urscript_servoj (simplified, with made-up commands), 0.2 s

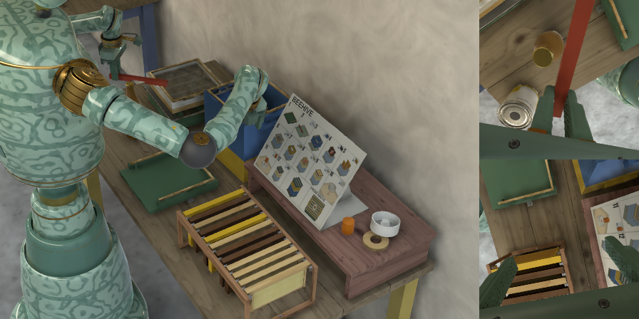R joints 64 54 -59 98 119 -107 -18, 479 -273 334, -1 26 -96, 100 -1 -1, 110. L joints 21 50 -29 132 108 -141 61, 327 269 270, 1 1 -100, -71 -71 -1, 13. Torso joints 372. Base. Camera -416 -1767 1664, 40 66 -64, 86 -51 0
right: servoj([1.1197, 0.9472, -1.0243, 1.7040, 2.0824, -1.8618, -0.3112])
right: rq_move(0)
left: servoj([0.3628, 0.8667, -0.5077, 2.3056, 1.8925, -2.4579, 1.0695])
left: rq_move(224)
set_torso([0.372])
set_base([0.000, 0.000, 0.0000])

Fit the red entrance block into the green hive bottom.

right: servoj([1.1187, 0.9473, -1.0240, 1.7039, 2.0821, -1.8609, -0.3119])
left: servoj([0.4194, 0.8004, -0.6733, 2.3250, 1.8241, -2.4494, 1.0178])
left: rq_move(254)
set_base([0.000, 0.000, -0.0004])
